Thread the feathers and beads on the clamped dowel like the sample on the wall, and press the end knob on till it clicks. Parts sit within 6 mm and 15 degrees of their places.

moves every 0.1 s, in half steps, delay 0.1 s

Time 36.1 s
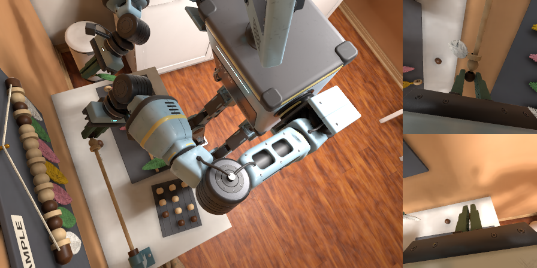C565 R446674365429561466457500590005e469620456 L459672316442577472431436467023e542624273

L504500491
L504500491
L506500489
L507500486
L504500491
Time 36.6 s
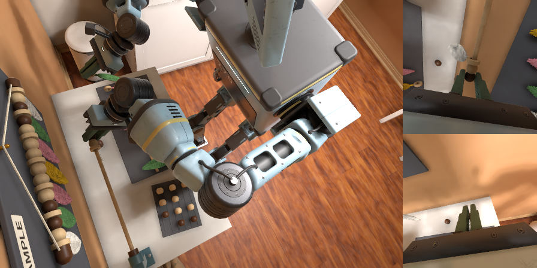C565 R446674365429562466457500590005e469620456 L460672313442577472431436467023e543624271

L502500498
hold
hold
hold
L508500488e510490490
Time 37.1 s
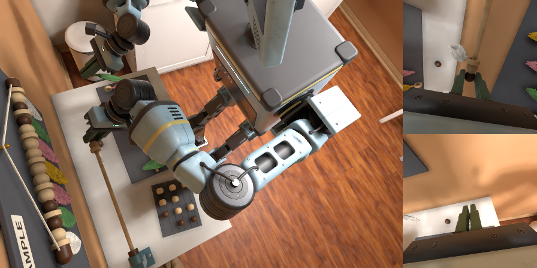C565 R446674365429561466457500590005e469620456 L461672312442577472431436467023e544624270

L513500475e520490477
L517498466
L519498463
L515500472
L508500482500500500513
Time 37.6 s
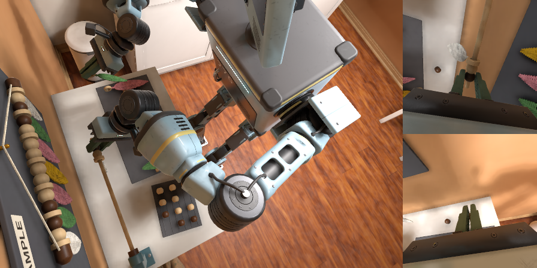C565 R446674365429562466457500590005e469620456 L464672305442577472431436467023e548622265

L505500493
hold
L500500500
R500500498 L500498500
R501498487499500504500 L507490503
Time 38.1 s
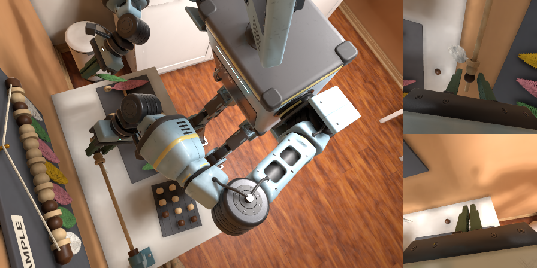C565 R446674365429561466457500590005e469620456 L465672304442577472431436467036e550622263

R504496472496500509500e489492468 L518482506
R508492449491500516500e482490436 L544478513503500495500
R509488428489500523500 L570482514506500491500
R512486412486500530500 L588502502507502484500
R516486403484500532500 L595528486510504478500
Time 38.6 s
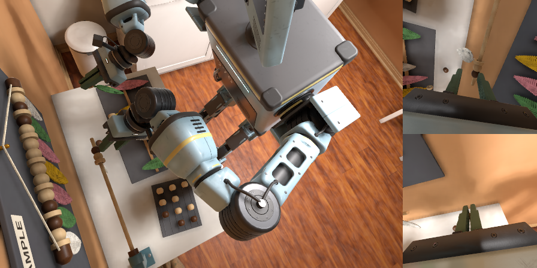C565 R447672352421548462457500590005e466619443 L477668306445580475428440466036e553619260

R516484403484500532500 L583546466511504475500
R515486405484500530500e509490371 L569558451511506473500
R515488409485500528500e530458363 L559568440510506471500
R518486412487500527500e543458366 L553570433510506471500
R519492426492500518500e536488400 L551570434511508473500
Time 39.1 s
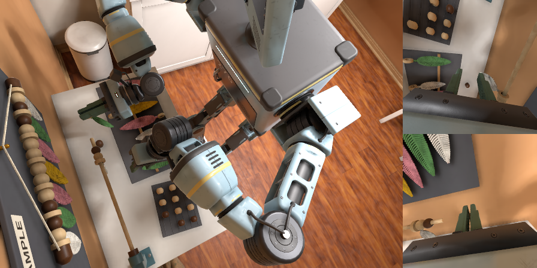C565 R452667325411517457457500590005e466618408 L497682294465593485414462465036e567625247

R518496441496500511500e526504431 L549570434513508473500
R514500462499500504500 L549568434511508473500
R510498478 L549566434511508473500
R506502491 L546566439509506476500
L543564444508506478500
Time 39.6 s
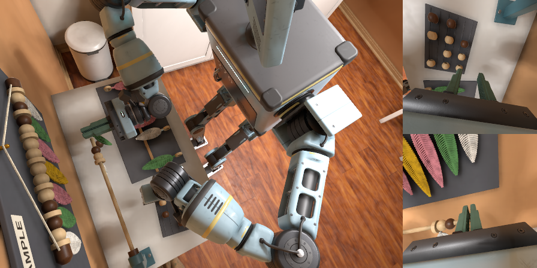C565 R455666313410508457457500590005e472617391 L510701275489599496405489470036e581635240

R500500500 L533556454505504485500e519518494
L524546466504502491500
L516530480501502496500
L510522490
L503510495
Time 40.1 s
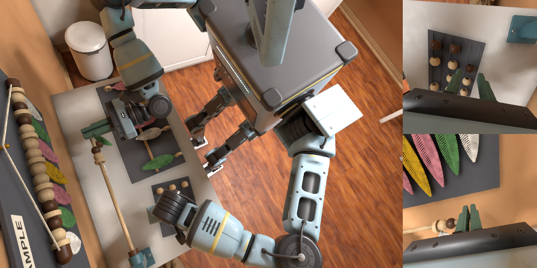C565 R456666313410509457457500590005e472617390 L517714266500600500404500473036e587640238

hold
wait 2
R502502498
R503502495
R504502491
R504500491
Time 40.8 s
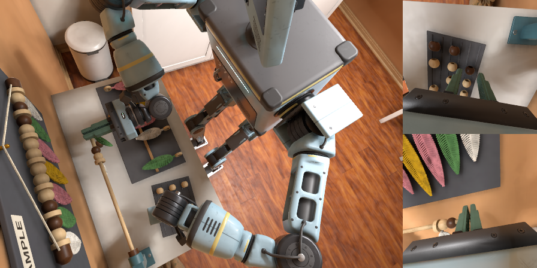C565 R456667312410509457457500590005e473617390 L517715265499600500404499473036e587641238

R504500491
R504500491
R504500491
R504500491
hold
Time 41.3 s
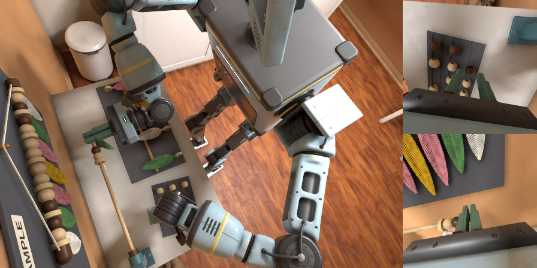C565 R457667310410509457457500590005e474618387 L517715265499600500404499473036e587641238

R502500498
hold
hold
R503500493 L500510498
R506500489500500500512e511490485 L500520498500500498500
R504502491 L500526498
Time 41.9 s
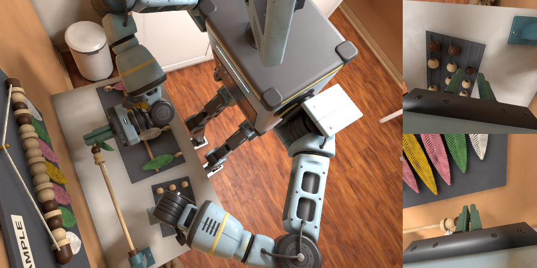C565 R458667308410509457457500590006e474618386 L517716265500600500404500473036e587641238

L500526500
L500522500
L500516500
L500510500
R502502502 L500506500500500500464
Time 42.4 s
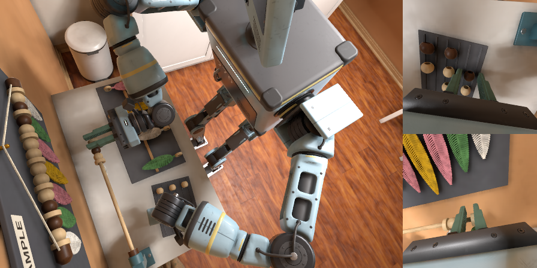C565 R458667307410508457457500590017e475617385 L517722265500600500404500473036e586644238

R511500506
R523502513e512482489
R537502529503500495500e513470493
R542504542508500488509e504472509 Le500500500
R525504552512500479500
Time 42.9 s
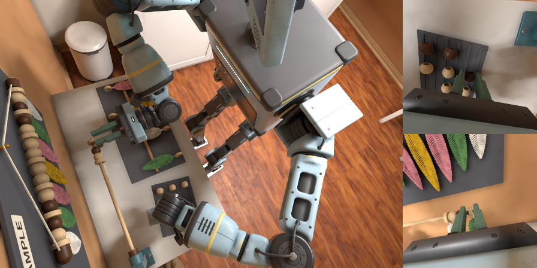C565 R464667312410511457457500590017e477614384 L517722265500600500404500473023e586644238

R508508556514502470500
R500506559515500466500
R498510560516500468500 L500498500
R493518563516500468500 L500486500
R485528565517500466500 L498468500
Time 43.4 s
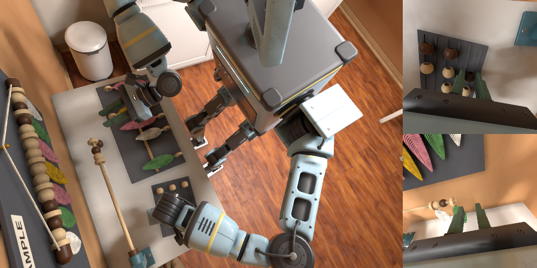C565 R466670327418541461457500590026e472607399 L517722265500600500404500473023e586644238

R480536568517500466500 L493444508500498502500
R476542569515500466500 L486428519499498506500e496464501
R472548569516500468500 L471430545494496511500
R470552570515500466500 L453440569492496518500
R468554570515500466500 L446450581492494522500
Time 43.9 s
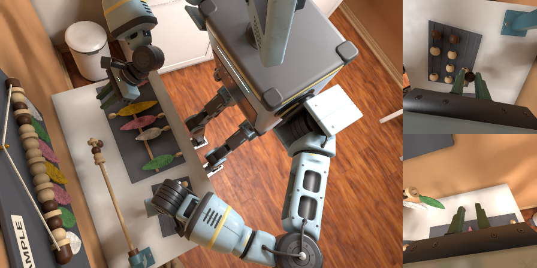C565 R460681346436571470457500590026e467609424 L512706272493600497405493471023e585637238

R470552570516500468500 L444450583493494524500
R471550567516500468500e501534571 L443450586491494524500e435472530
R472546561514500470500e502540565 L445452585491494524500
R477538554511500475500e504530548 L445452585491494524500
R482530543510500481500 L442450584491492524500
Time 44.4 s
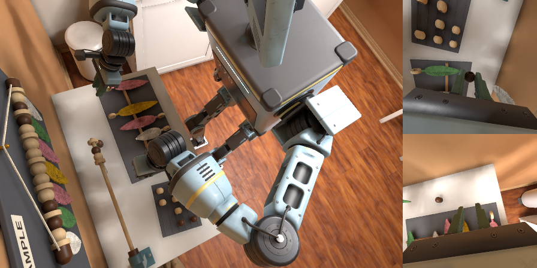C565 R452695365461590481457500590026e467617446 L497692295472595488411469467023e569631246

R489522527508500488500 L444452583491492524500
R493514516505500493500 L442452582491494524500
R495504507 L432450576491494524500
L424452563490494522500
R500500500500500500500 L412462537490496521500
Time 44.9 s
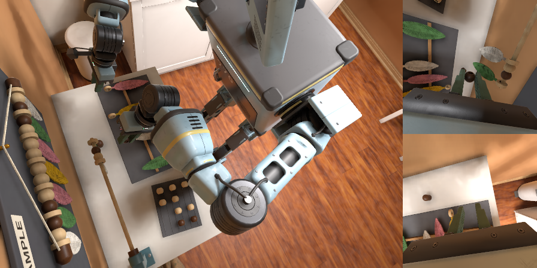C565 R449699371469594485457500590026e467620451 L481679318453585478422448465023e549624262

L406470510492498518500
L418482489495500513500
L438488476496502509500
L464496475
L485498479500500502500
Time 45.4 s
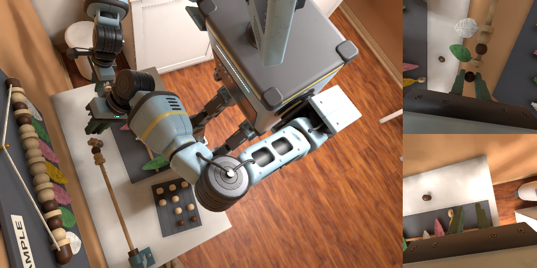C565 R449699371469594485457500590026e467620451 L460672318443577473430437467023e541623274

L497500486500500502500
hold
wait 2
L502500498
L503500495
L503500493
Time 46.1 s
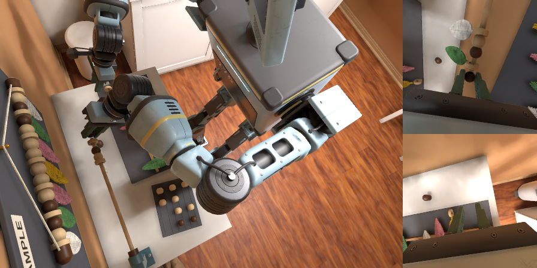C565 R449699371469594485457500590026e467620451 L459672316442577473431436467023e542623273

L505500493
L505500493
L504500491
L504500489
L506498489
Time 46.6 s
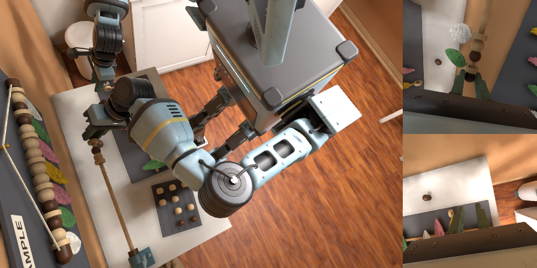C565 R449699371469594485457500590026e467620451 L460672314442577473431436467023e543623271

L505498493
hold
hold
hold
L505500493
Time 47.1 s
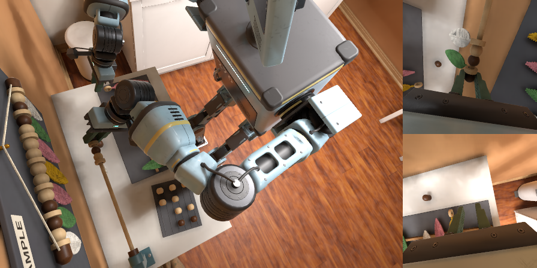C565 R449699371469594485457500590026e467620451 L461672312442577473431436467023e544623270

L509500484
L509500484
L506500489500500500513e505492495
hold
hold
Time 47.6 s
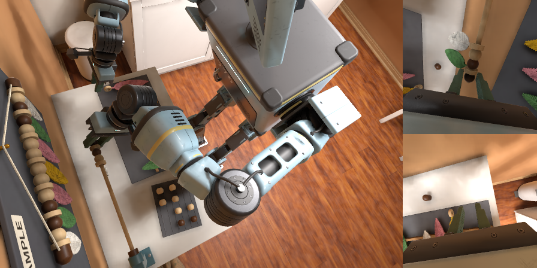C565 R450700371469594485457500590026e467620451 L462672309442577473431436467035e546623267

hold
R500502502 L502500500
R501508506502502498500 L509492504
R501516512501504496500 L520482508
R501530522503506495500e499528516 L546478513501498496500
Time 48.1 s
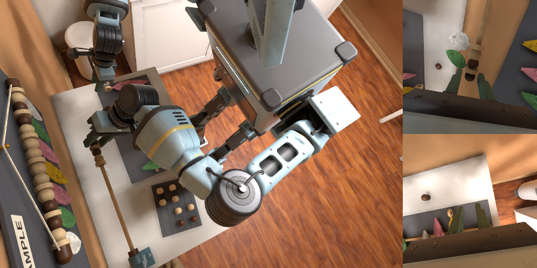C565 R450700371470594486458500591026e467621451 L464671310442577473431436467036e546622267

R504540530503506495500 L571484516504500489500
R504542530503506495500 L589506506508502482500
R503534522501504496500 L596532490511504475500
R501526514 L588560471512506469500
R502516508 L573574458513506466500
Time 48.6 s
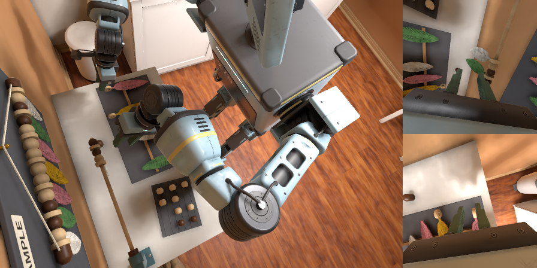C565 R450710378473596489462500593026e467627455 L485673310454586479421449465036e553620260

L563584450513508466500e546540456
L556584447513510466500
L552582446513510466500
L552584448513508466500
L549580451512508469500
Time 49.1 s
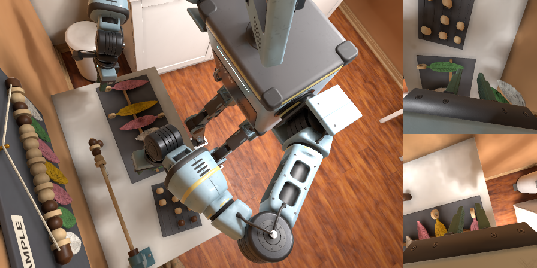C565 R451712379473596489462500593026e468628456 L501695296482598493407480468036e565631248

L545574454509508474500
L537562461506504482500
L527550472504502489500
L517534484
L509520492
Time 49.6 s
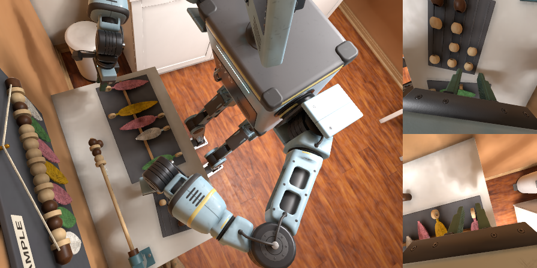C565 R451712379473596489462500593026e468628456 L510713285500600500404500472036e573641243

L503508497500500500500
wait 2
L500500500
R500502500 L500502500
R498514502 L500510500
R497526503e498522500 L502520500e496502501
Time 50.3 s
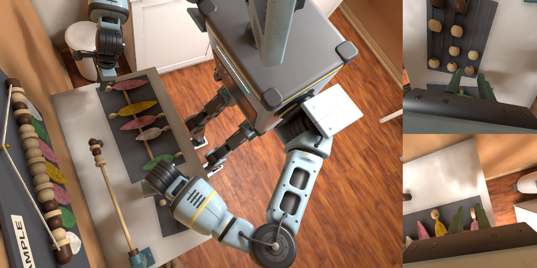C565 R451712379473596489462500593026e468628456 L511715285500600500404500472036e574643243

R496532501e497532503 L502526502
R496536501e497532497 L500526502
R498530500 L500522500
R500520500 L500514500
R502514502 L502514502
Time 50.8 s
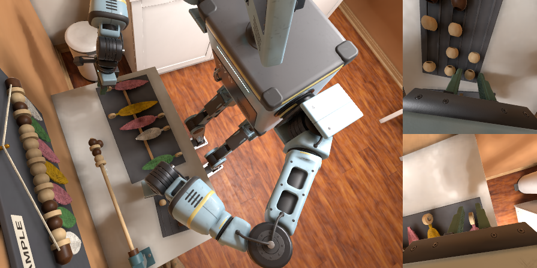C565 R450720379473596489462500593026e467634455 L511720285500600499404499472036e573644243

R500504500
R500502500
hold
R502500500500500500474 L500500500500500500464
hold
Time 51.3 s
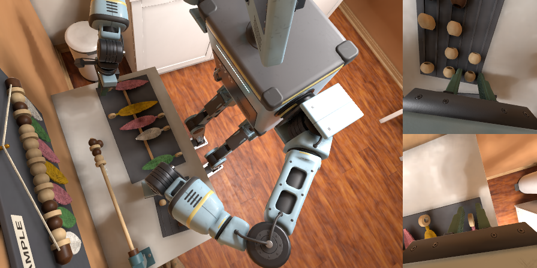C565 R450722379473596489462500593026e467635455 L511722285500600500404500472036e573645244

R500500500
hold
R500498500
R500488500 L500488500
R500474500 L500472500
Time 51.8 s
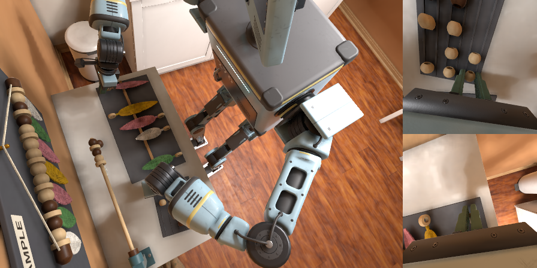C565 R450721379473596489462500593006e467635455 L511722285500600500404500472023e573645244

R502448498 L495446505500500502500
R503424493499498504500 L487428515499498504500
R506412482493496516500 L470424533495496513500
R510408471489496523500e507462503 L452430555490494522500
R507412468487496527500 L442436565489492527500
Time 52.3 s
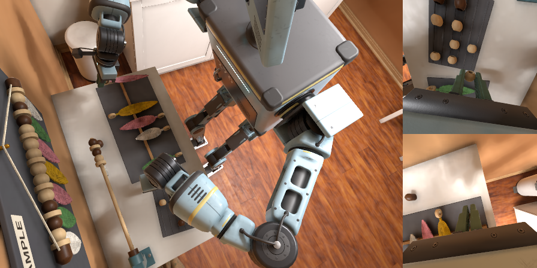C565 R451706377468594486461500592005e468630458 L508707289495600498404494471023e572638244

R501418467486494532500 L439438570488492529500
R494430471486496532500 L441442570488492531500
R486436474484498532500 L439438570488492531500
R483446477484498530500 L439438568490492529500e442460553
R479454480486500530500e499492496 L437438569488492529500e441462560
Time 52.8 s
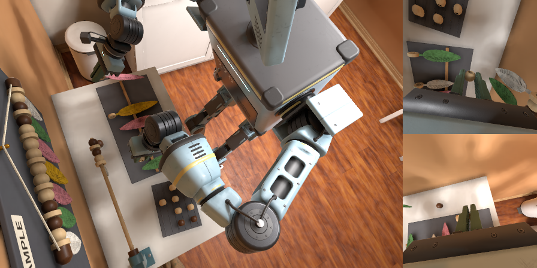C565 R450684369444579474458500591005e469623458 L493690307469594486412466466023e557630254

R483464485489500523500 L429442558488494529500e446470563
R485470489492500518500 L417446544490494529500
R490482492495500513500 L412458519490496522500
R495490495497500507500 L410470499492498518500
R497496497498500502500 L423482484495500513500
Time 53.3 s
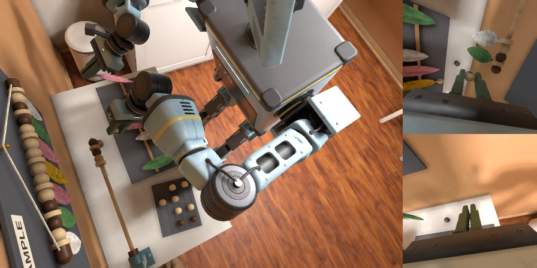C565 R446675365430563467457500590005e469622457 L472675321448581475426442465023e543622271

L444492477498500509500
R500500500 L468496476499500504500
L488498480
hold
hold
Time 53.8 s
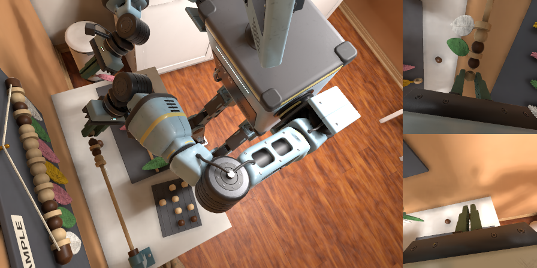C565 R446674365429562466457500590005e469622457 L459672316442577472431436467023e541623273

hold
L502500500
L502500498
L503500495
L503500493
L504500491
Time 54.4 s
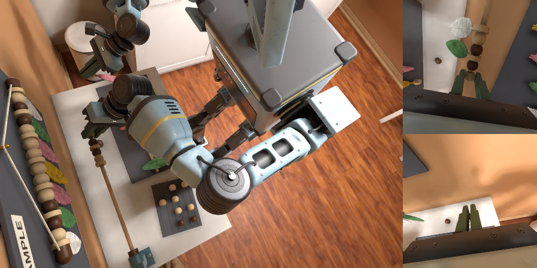C565 R446674365429562466457500590005e469622457 L459672315442577472431436467023e542623273

L504500491
L504500491
L504500491
L504500491
hold
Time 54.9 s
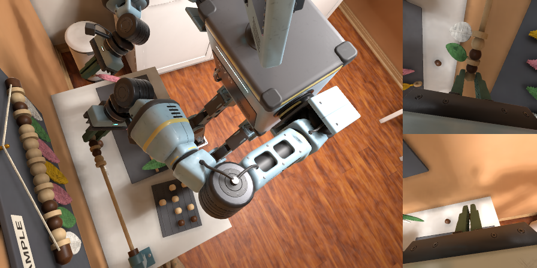C565 R446674365429562466457500590005e469622457 L460672313442577472431436467023e543623270

hold
hold
L506500489
L513500475
L517500466
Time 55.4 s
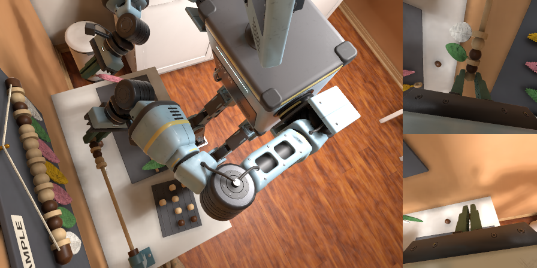C565 R446674365429562466457500590005e469622457 L461672312442577472431436467023e544623269

L517500464
L515500472
L508500482498500500513
L502500491
L502500498500500500500
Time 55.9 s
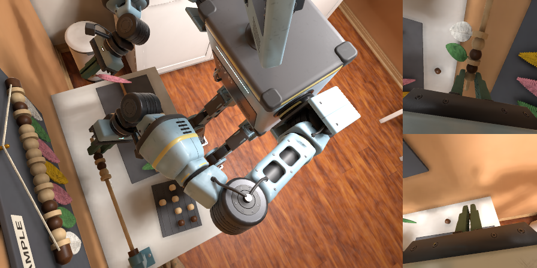C565 R446674365429562466457500590005e469622457 L465672304442577472431436467027e549623263

hold
hold
L507492505
R502500498 L520482508e508478498
R502498489499500504500 L548476512503500495500e518472490
